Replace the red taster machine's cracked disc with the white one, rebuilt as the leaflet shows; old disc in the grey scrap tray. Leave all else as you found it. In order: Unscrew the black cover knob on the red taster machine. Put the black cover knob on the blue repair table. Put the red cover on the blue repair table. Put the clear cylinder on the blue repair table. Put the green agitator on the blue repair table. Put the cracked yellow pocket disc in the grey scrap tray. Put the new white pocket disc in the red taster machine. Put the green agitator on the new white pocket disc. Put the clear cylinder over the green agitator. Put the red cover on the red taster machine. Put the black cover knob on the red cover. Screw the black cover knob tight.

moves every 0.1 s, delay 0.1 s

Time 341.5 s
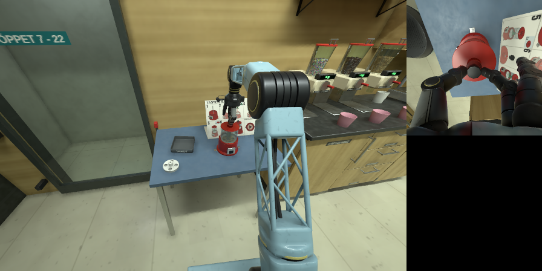C536 R542614454500600500490500600027t500473675i530599675m500524678r470598676e542534339 E494535

R500499500500455500500
R500499500500455500500
R500498500500455500500
R500498500499455500500
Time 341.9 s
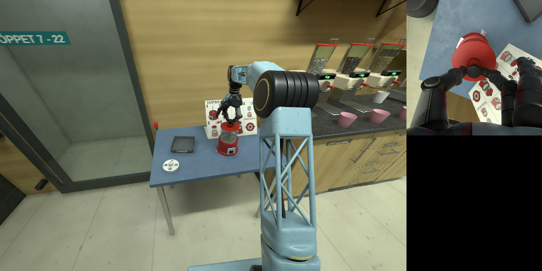C535 R541614454500600500432500574027t500473676i530599675m500524678r470598676e547534339 E494535

R500499500499455500500
R500499500500455500500
R500498500500455501500
R500498500500455500500
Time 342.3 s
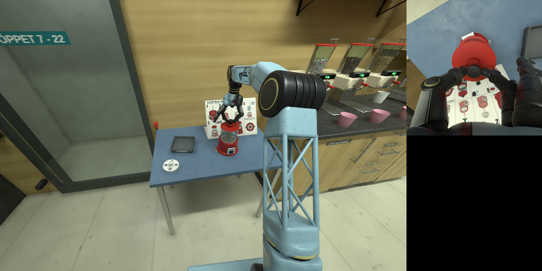C535 R541614454500600500402500518027t500473676i530599675m500524678r470598676e551534339 E494535

R501498500500454500500
R500498500500454500500
R501498500500455500500
R501498500500454500500
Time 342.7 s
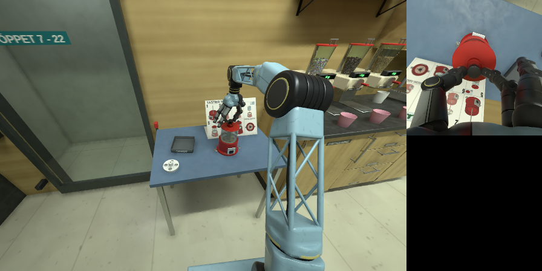C535 R541614453500600500411500454027t500473675i530599675m500524678r470598676e556535340 E494535

R501498500500453500500
R501498500500453501500
R501498500500453500500
R501498500500463500500
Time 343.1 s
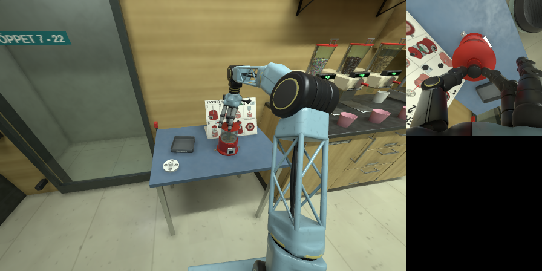C535 R541614453500600500458500409027t500473675i530599675m500524678r470598676e561536340 E494535

R500498500500481500500
hold
hold
Rt500511497m500483494r500500499
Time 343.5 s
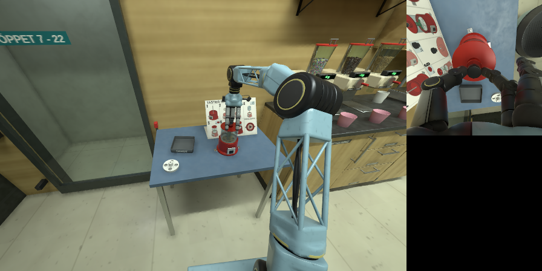C535 R541614453500600499491499400027t500473675i530599675m500524678r470598676e563537341 E494535

Rt500504499m500494498r500500499
Rt500499500m500501500r500501500
R500499500500504500500r500501500
R500499500500519500500t500499500
